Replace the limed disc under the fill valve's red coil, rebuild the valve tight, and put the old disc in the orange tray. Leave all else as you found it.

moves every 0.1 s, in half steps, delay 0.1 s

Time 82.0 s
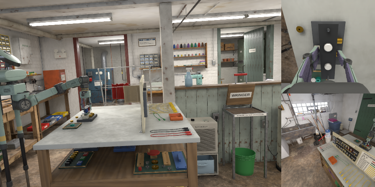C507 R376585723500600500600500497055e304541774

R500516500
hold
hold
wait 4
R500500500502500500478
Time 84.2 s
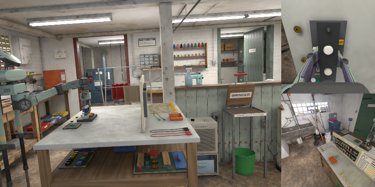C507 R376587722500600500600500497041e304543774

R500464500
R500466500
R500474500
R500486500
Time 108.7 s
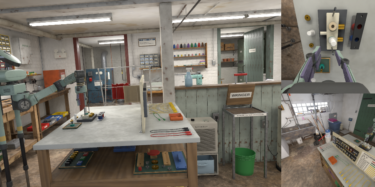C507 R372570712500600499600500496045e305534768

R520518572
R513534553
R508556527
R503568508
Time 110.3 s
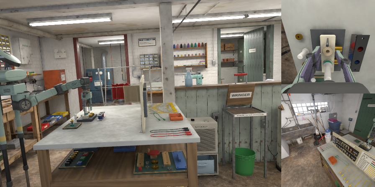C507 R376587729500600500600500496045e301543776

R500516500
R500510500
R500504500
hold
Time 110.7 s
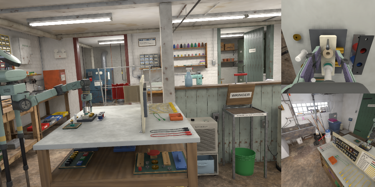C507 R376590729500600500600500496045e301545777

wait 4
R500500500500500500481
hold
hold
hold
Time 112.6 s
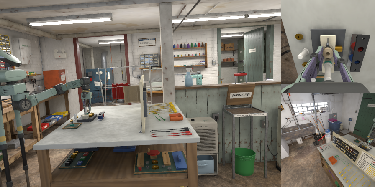C507 R376586729500600500600500497029e301543776

R500454500
R501450496
R503448490
R510460466
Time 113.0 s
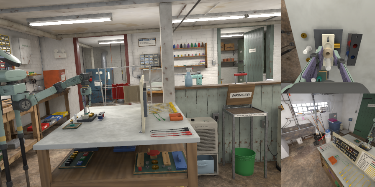C507 R376576729500600500600500497029e301538774

R514474444
R523488418
R527498403
R528502397
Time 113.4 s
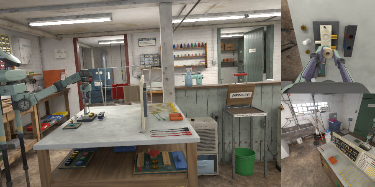C507 R379569718499600500600501497029e308534766

R528502395
R528502395
R527502399
R522512412
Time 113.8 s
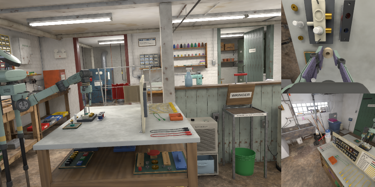C507 R386570696499600500600501497029e318533750

R517526433
R511556462
R506580487
R502600498
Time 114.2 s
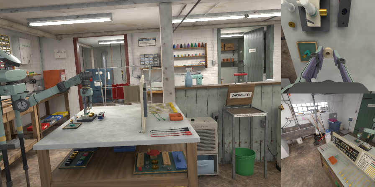C507 R389576681499600500600501497029e324536739

R500602500
R500588500
R500568500
R500544500
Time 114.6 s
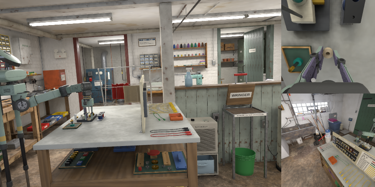C507 R390596680500600500600500497029e326546743

R500522502
hold
R500502500
hold
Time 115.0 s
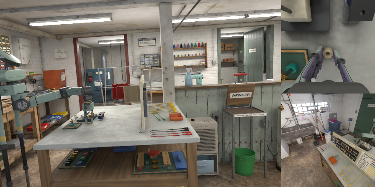C507 R390603681500600500600500496029e326549744

hold
R498500500500498500515
hold
R500500500
hold
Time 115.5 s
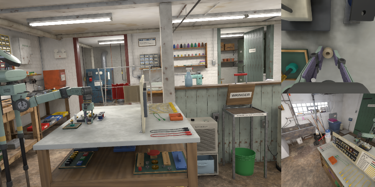C507 R390603680500600500600500497033e326549744

hold
hold
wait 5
R500488500
R500474500
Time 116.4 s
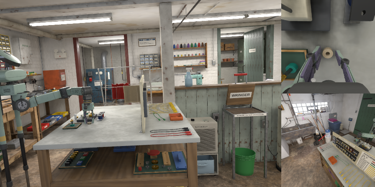C507 R390603680500600500600500497045e326549744

R498454498
R491444495
R470446488
R449454481
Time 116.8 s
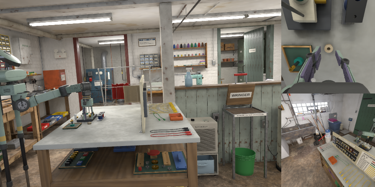C507 R388593680500600500600500497045e325544743

R429462471
R416468465
R412472464
R416478465
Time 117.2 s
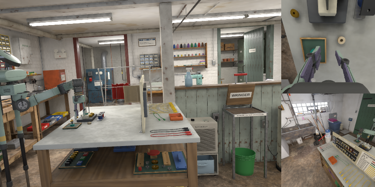C507 R372585673500600500600500497045e322539746

R436494472
R453510480
R474522489
R487524496
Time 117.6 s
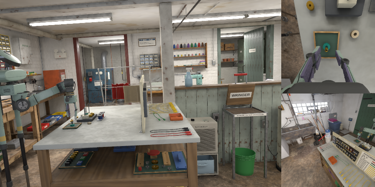C507 R360585668500600500600500497045e320536748

R496516499
R500506498
hold
hold
hold
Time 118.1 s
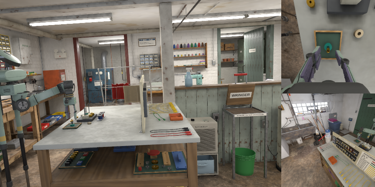C507 R359587668500600500600500497045e321537749

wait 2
R500512500
R500528502
R500548502
R502558500
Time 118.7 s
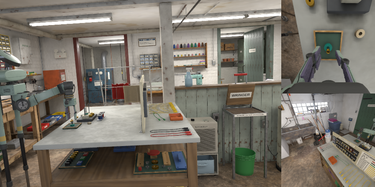C507 R359590668500600500600500497044e321539749

R500552498
R500532500500502498500
R498516500
hold
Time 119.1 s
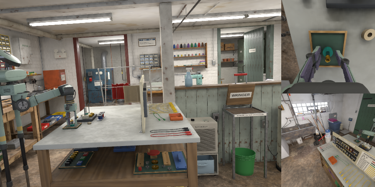C507 R359600668500600500600500497045e322543750

hold
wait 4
R500500500500500500481
hold
hold
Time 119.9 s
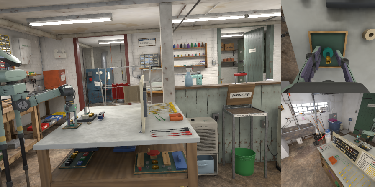C507 R359601668500600500600500497044e322544750

hold
hold
hold
hold
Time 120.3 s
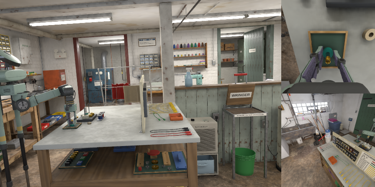C507 R359601668500600500600500497030e322544750

hold
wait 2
R502488500
R502474500
R500464500
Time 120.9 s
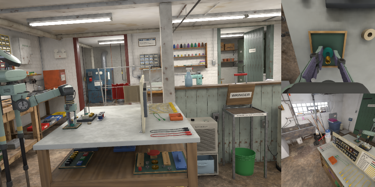C507 R359599668500600500600500497029e322543750

R498458500
R500454500
R500454500
R500454500
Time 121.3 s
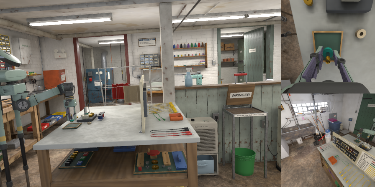C507 R359590668500600500600500497029e321539749

R500454500
R501450504
R504448512
R511454537
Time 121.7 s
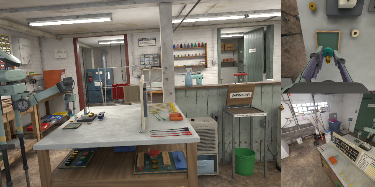C507 R359580668500600500600500497029e320535748

R517464562
R524474584
R527478595
R530480603
